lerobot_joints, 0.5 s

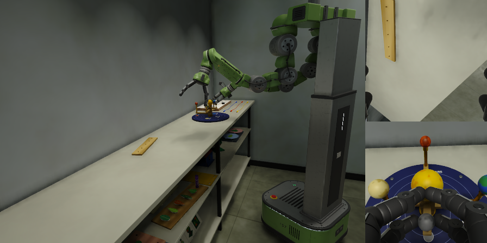R joints -44 16 30 59 148 65 -90, 612 245 138, 69 38 -62, 49 -87 0, 0, tips 19 -7 146, 18 6 146, -18 15 147, -18 -16 147. L joints 60 -7 74 63 122 128 125, 292 675 246, 4 49 -87, -54 -72 -44, 126, tips 18 74 147, 18 -74 147, -18 -74 147, -18 74 147. Torso joints 693. Base. Camera -691 1371 437, 82 -51 -25, -54 -84 -7
{"right_j1.pos": -43.9, "right_j2.pos": 16.3, "right_j3.pos": 30.0, "right_j4.pos": 59.2, "right_j5.pos": 148.3, "right_j6.pos": 64.6, "right_j7.pos": -90.4, "right_grip.pos": 0, "right_thumb_x.pos": 18.9, "right_thumb_y.pos": -7.1, "right_thumb_z.pos": 146.2, "right_index_x.pos": 18.4, "right_index_y.pos": 6.0, "right_index_z.pos": 145.7, "right_middle_x.pos": -18.4, "right_middle_y.pos": 15.4, "right_middle_z.pos": 146.6, "right_ring_x.pos": -18.4, "right_ring_y.pos": -15.7, "right_ring_z.pos": 146.5, "left_j1.pos": 60.3, "left_j2.pos": -7.4, "left_j3.pos": 73.8, "left_j4.pos": 63.5, "left_j5.pos": 122.0, "left_j6.pos": 127.8, "left_j7.pos": 125.2, "left_grip.pos": 100, "left_thumb_x.pos": 18.4, "left_thumb_y.pos": 74.0, "left_thumb_z.pos": 146.6, "left_index_x.pos": 18.4, "left_index_y.pos": -74.1, "left_index_z.pos": 146.5, "left_middle_x.pos": -18.4, "left_middle_y.pos": -74.1, "left_middle_z.pos": 146.5, "left_ring_x.pos": -18.4, "left_ring_y.pos": 74.1, "left_ring_z.pos": 146.5, "t1.pos": 692.8, "forward.pos": 0.0, "left.pos": 0.0, "turn_left.pos": 0.0}

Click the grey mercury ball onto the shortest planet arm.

{"right_j1.pos": -43.8, "right_j2.pos": 16.4, "right_j3.pos": 29.4, "right_j4.pos": 59.0, "right_j5.pos": 148.6, "right_j6.pos": 63.7, "right_j7.pos": -89.9, "right_grip.pos": 0, "right_thumb_x.pos": 18.9, "right_thumb_y.pos": -5.4, "right_thumb_z.pos": 145.4, "right_index_x.pos": 18.4, "right_index_y.pos": 2.9, "right_index_z.pos": 144.3, "right_middle_x.pos": -18.4, "right_middle_y.pos": 9.8, "right_middle_z.pos": 144.6, "right_ring_x.pos": -18.4, "right_ring_y.pos": -9.8, "right_ring_z.pos": 144.5, "left_j1.pos": 60.3, "left_j2.pos": -7.3, "left_j3.pos": 73.7, "left_j4.pos": 63.4, "left_j5.pos": 122.0, "left_j6.pos": 127.8, "left_j7.pos": 125.3, "left_grip.pos": 100, "left_thumb_x.pos": 18.4, "left_thumb_y.pos": 74.0, "left_thumb_z.pos": 146.6, "left_index_x.pos": 18.4, "left_index_y.pos": -74.1, "left_index_z.pos": 146.5, "left_middle_x.pos": -18.4, "left_middle_y.pos": -74.1, "left_middle_z.pos": 146.5, "left_ring_x.pos": -18.4, "left_ring_y.pos": 74.1, "left_ring_z.pos": 146.5, "t1.pos": 692.8, "forward.pos": 0.0, "left.pos": -0.1, "turn_left.pos": 0.0}
